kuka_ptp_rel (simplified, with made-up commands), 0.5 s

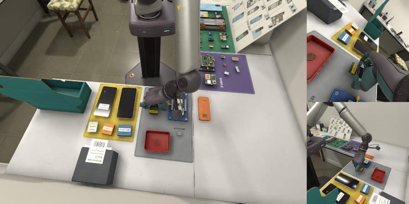R joints -19 50 -11 84 -28 64 128, 563 -9 26, 0 1 -100, -19 -98 -1, 18, tips 17 23 107, 17 69 108, 7 44 65, -10 41 58, -21 40 53. Torso joints 638. Base. Camera 827 -23 609, -46 2 -89, 7 100 -1

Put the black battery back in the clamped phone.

PTP_REL {A1 -5.19, A2 -1.07, A3 3.56, A4 -2.75, A5 6.29, A6 6.79, A7 2.25}
GRIP(4.1)
